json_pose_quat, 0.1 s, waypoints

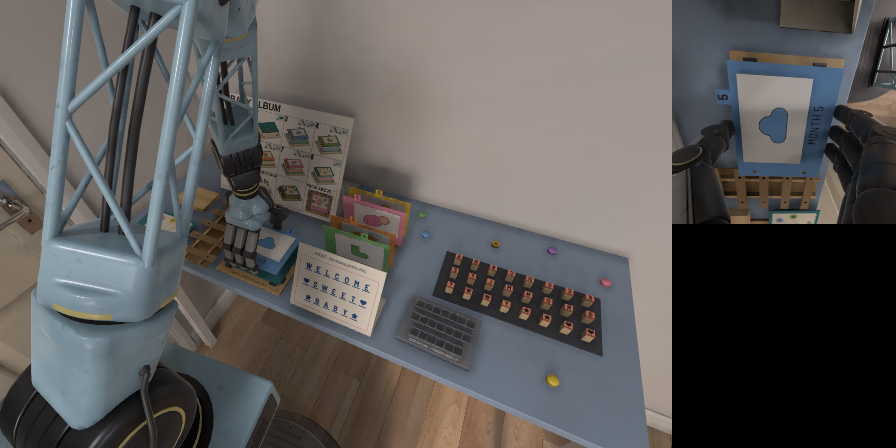R 514 124 863, -3 0 -100, -100 8 3, 126, tips 0 -78 176, 30 72 178, 0 72 178, -30 71 178. Base. Camera 51 -281 1540, 63 26 -73, 34 -94 -4
{"arm": {"position": [0.514, 0.124, 0.863], "rotation": [0.011, 0.677, -0.736, -0.013], "gripper": 0.126, "thumb": [0.000, -0.078, 0.176], "index": [0.030, 0.072, 0.178], "middle": [0.000, 0.072, 0.178], "ring": [-0.030, 0.071, 0.178]}, "base": [0.000, 0.000, 0.000]}

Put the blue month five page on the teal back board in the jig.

{"arm": {"position": [0.515, 0.126, 0.859], "rotation": [0.010, 0.677, -0.736, -0.006], "gripper": 0.111, "thumb": [0.000, -0.073, 0.177], "index": [0.030, 0.070, 0.178], "middle": [0.000, 0.067, 0.179], "ring": [-0.030, 0.069, 0.178]}, "base": [-0.001, 0.000, 0.000]}
